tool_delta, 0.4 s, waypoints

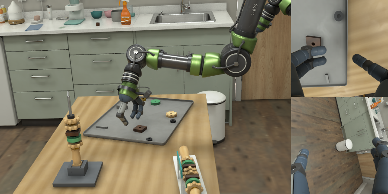R 457 434 1960, -45 54 71, 19 -72 67, 126, tips 0 -75 146, 12 74 147, -12 74 147. L -88 604 1360, -1 100 0, -48 -1 -88, 47, tips 0 33 130, 12 -32 130, -12 -32 131. Base. Camera 675, -2 35 94, 100 6 0

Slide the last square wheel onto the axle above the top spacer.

R500500500500500500500t500500500i500500500m500500500 L494427538501500503500t500500500i500500500m500499499 B500500500
